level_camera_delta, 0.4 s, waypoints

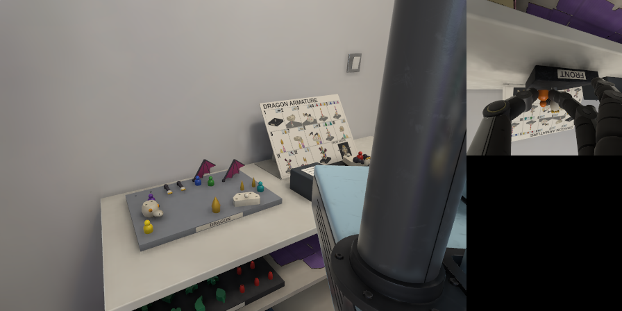R 538 350 828, -62 55 56, -70 -8 -71, 17, tips 0 -23 176, 30 97 175, 0 17 178, -30 97 175. Camera 409, -1 34 94, 100 4 0

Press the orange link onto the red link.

R498517501501500499484t500505499i500500500m500492498r500499500
